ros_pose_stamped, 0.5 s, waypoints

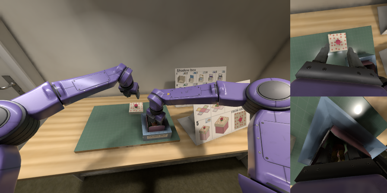R 474 -143 48, 0 0 -100, -77 -64 0, 48. L 624 -38 177, 42 -19 -89, -41 -91 0, 58. Base. Camera 135 -17 538, 78 -16 -60, -20 -98 0
right_pose: {position: {x: 0.4738, y: -0.1430, z: 0.0484}, orientation: {x: 0.904, y: -0.427, z: 0.000, w: 0.001}}
right_gripper: {position: 0.0476}
left_pose: {position: {x: 0.6243, y: -0.0378, z: 0.1769}, orientation: {x: 0.949, y: -0.205, z: 0.233, w: 0.051}}
left_gripper: {position: 0.0581}
base: {forward: 0.0000, left: 0.0000, turn_left: 0.000}

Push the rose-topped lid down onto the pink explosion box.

right_pose: {position: {x: 0.4736, y: -0.1430, z: 0.0671}, orientation: {x: 0.904, y: -0.427, z: 0.000, w: 0.001}}
left_pose: {position: {x: 0.6468, y: -0.0477, z: 0.0948}, orientation: {x: 0.949, y: -0.205, z: 0.233, w: 0.051}}
left_gripper: {position: 0.0502}
base: {forward: 0.0002, left: 0.0000, turn_left: 0.000}
